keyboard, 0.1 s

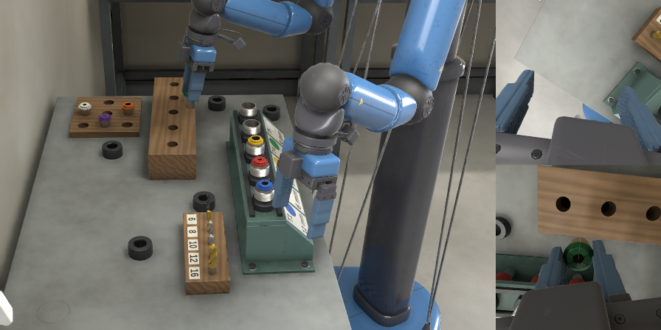R -102 754 1464, -17 98 -5, -35 -1 94, 32. L 109 705 941, -12 98 -14, -50 6 86, 94. Base. Camera 947, 2 54 84, 100 -4 0

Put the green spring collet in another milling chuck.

R> d20 r6 s9 x11
